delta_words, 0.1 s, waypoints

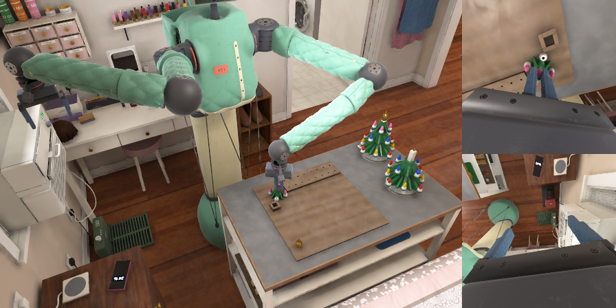R -666 584 930, 0 100 0, -88 0 -47, 110. L 120 1081 1023, 0 100 0, -97 0 23, 10. Base. Camera 1977, -6 65 76, 100 9 0

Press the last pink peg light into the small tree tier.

R right 1 away 1 tipaway 0 L left 12 down 9 near 7 tipaway 0 close 10 B500499500
